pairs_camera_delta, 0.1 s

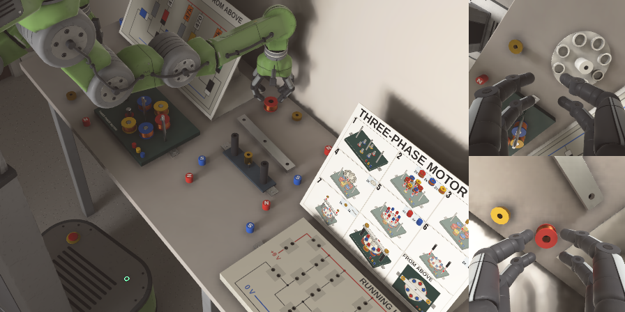R 103 -175 1693, -2 61 80, -100 -7 3, 34, tips 18 -24 146, 18 25 146, -18 25 146, -18 -25 147. L -408 -280 1719, 0 66 75, 19 -74 64, 32, tips 19 24 146, 18 -24 146, -18 -25 146, -18 25 147. Base. Camera 2005, 0 -66 -75

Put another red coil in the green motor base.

R: position x=+1 y=+2 z=+12 rotation rx=+0.5 ry=+0.8 rz=-0.3 grip=-1 thumb thumb_x=+0 thumb_y=+0 thumb_z=+0 index index_x=+0 index_y=+0 index_z=+0 middle middle_x=+0 middle_y=+0 middle_z=+0 ring ring_x=+0 ring_y=+0 ring_z=+0 | L: position x=+0 y=+0 z=+0 rotation rx=+0.0 ry=+0.0 rz=+0.0 grip=+1 thumb thumb_x=+0 thumb_y=-1 thumb_z=+0 index index_x=+0 index_y=+0 index_z=+0 middle middle_x=+0 middle_y=+0 middle_z=+0 ring ring_x=+0 ring_y=+0 ring_z=+0 | base forward=+0 left=+0 turn_left=+0.0
